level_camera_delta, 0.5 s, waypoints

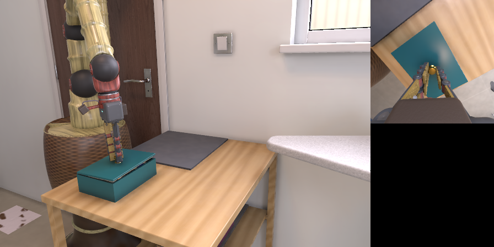R -232 338 869, 4 100 1, 50 -1 -86, 20. Camera 436, -1 27 96, 100 3 0

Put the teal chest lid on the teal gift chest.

R500508500499499505515
